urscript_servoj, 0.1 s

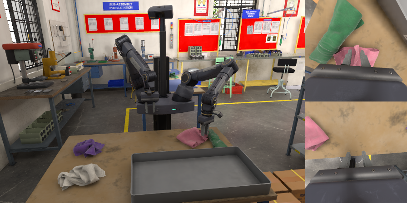R joints -5 25 12 114 -31 52 38, 397 -142 207, -1 0 -100, 1 -100 0, 35. L joints 32 56 42 100 -70 54 83, 492 192 70, 5 -7 -100, 58 -81 9, 26. Torso joints 579. Base. Camera 1583 -213 665, -95 7 -32, 8 100 -3
servoj([-0.0914, 0.4346, 0.2096, 1.9855, -0.5443, 0.9156, 0.6580]) # right
rq_move(173) # right
servoj([0.5634, 0.9860, 0.7404, 1.7395, -1.2226, 0.9420, 1.4523]) # left
rq_move(196) # left
set_torso([0.579])
set_base([0.000, 0.000, 0.0000])

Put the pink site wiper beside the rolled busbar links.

servoj([0.5543, 0.9955, 0.7329, 1.7321, -1.2256, 0.9382, 1.4664]) # left
set_base([0.000, 0.000, 0.0002])
